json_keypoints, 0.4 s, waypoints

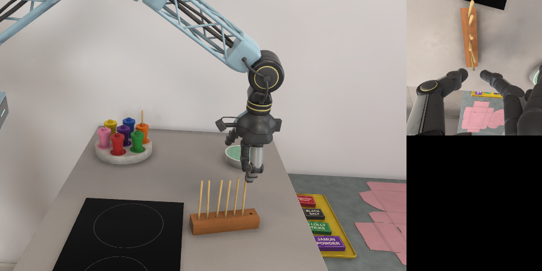R 831 -224 188, 1 8 -100, 13 99 8, 24, tips 0 -25 176, 30 124 157, 0 22 178, -30 122 159. Camera 452 -1009 687, 27 86 -43, 96 -27 7
{"arm": {"points": [829.8, -233.8, 307.7, 828.1, -246.1, 186.3, 833.9, -202.6, 189.8], "thumb": [0.0, -25.0, 175.6], "index": [30.3, 123.9, 157.5], "middle": [0.0, 22.3, 178.2], "ring": [-30.3, 122.2, 159.3]}}

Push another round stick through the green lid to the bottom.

{"arm": {"points": [829.9, -233.5, 277.9, 829.1, -239.0, 157.1, 833.1, -209.3, 159.5], "thumb": [0.0, -18.4, 175.6], "index": [30.3, 123.9, 157.6], "middle": [0.0, 13.7, 178.3], "ring": [-30.3, 125.3, 156.3]}}
